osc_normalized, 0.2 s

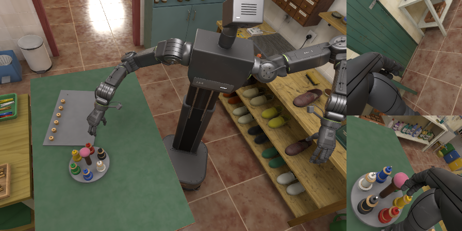R 375 -495 212, 0 2 -100, 93 -36 0, 61, tips 13 2 105, 20 77 106, 5 76 106, -8 34 55, -18 33 50. L 393 410 443, 0 0 -100, -100 0 0, 81, tips 13 10 103, 18 -89 104, 3 -90 105, -11 -90 102, -24 -88 86. Base. Camera 920 -145 1156, -61 -1 -79, -18 98 12

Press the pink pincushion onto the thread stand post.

done
